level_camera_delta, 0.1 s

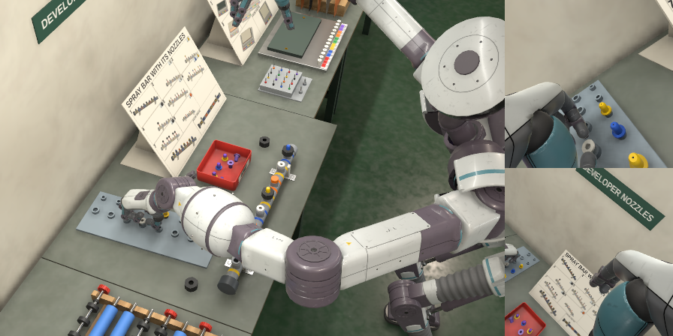R 63 897 1356, 0 100 0, -99 0 10, 119, tips 21 -14 152, 30 130 154, 6 130 155. L -264 1372 1044, -7 100 2, 93 8 -35, 11, tips 24 -36 133, 26 -80 135, 8 -54 93. Base. Camera 1398, 3 73 68, 100 -4 0

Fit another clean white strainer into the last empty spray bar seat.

R500500500t500500500i500500500 L500500500500500500493t500495500i500505500m500500500 B500500500
